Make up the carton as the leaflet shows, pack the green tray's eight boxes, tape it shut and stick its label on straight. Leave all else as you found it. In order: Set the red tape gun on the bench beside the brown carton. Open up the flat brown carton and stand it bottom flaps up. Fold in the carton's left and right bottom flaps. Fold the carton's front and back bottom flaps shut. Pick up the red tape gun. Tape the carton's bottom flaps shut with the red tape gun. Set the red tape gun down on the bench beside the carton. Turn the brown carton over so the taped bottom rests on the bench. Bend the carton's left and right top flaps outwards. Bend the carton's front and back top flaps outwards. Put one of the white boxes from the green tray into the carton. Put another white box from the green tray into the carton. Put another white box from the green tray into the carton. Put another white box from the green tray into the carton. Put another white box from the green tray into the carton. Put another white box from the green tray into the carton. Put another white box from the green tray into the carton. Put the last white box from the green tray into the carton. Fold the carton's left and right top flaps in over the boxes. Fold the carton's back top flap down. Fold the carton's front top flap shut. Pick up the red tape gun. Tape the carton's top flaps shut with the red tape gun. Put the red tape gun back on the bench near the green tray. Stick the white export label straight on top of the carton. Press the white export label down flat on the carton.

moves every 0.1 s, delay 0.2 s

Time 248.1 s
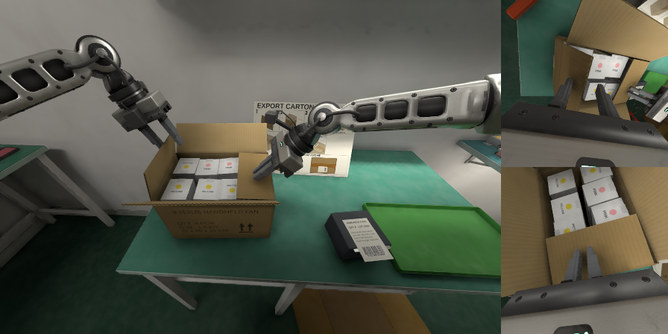C542 R502579332435576502504500600011e594514293 L447564346533594500594467501044e390525287 E500542

R503503500500500499497 L528519500500500514540
L532519500500500511540
L533520501499500508535
L535516503499500504500
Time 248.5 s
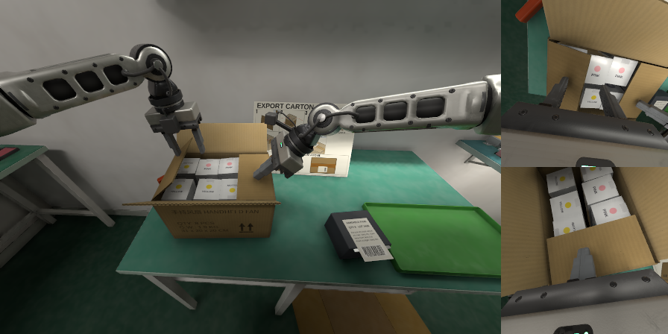C542 R502579332436577503504500600000e594513293 L458570346509600501600491500075e401522296 E500542

L532511509499500501500
L526509512
L514513508
L504514503
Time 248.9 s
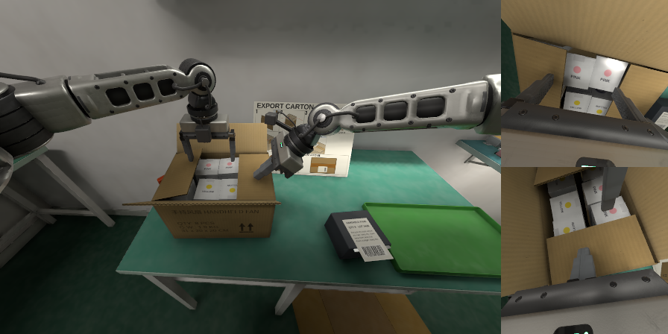C542 R502579332436577503504500600000e594513293 L472576347499600500600501500110e416523303 E500542

L500511502
L500506502
L500503501
hold
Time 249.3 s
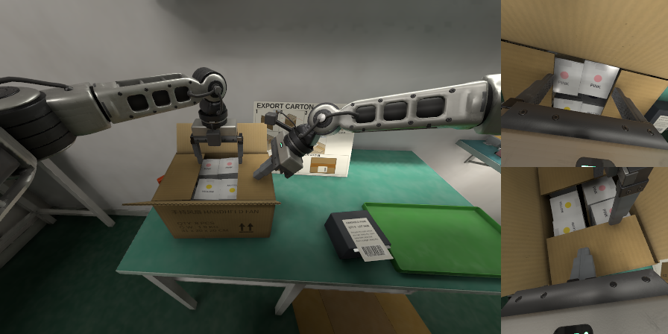C542 R502579332436577503504500600000e593513293 L475581349500600500600500500110e419526305 E500542

hold
R512486501
R520469499499500499500
R511461489498502496500
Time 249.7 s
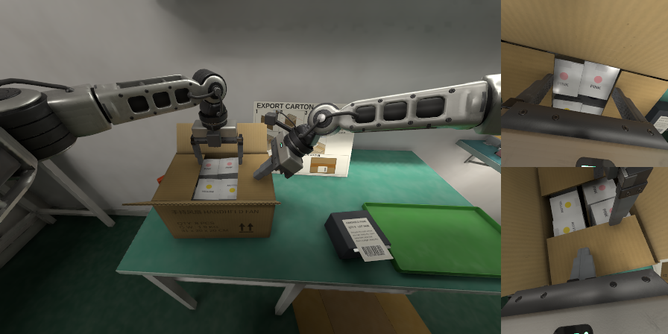C542 R502579332436577502504500600000e594513293 L475581349500600500600500500110e419526305 E500542

R498464477497504491500e494461488
R487469471497505490500e485456490
R481474468497505491500
R477478467498505492500
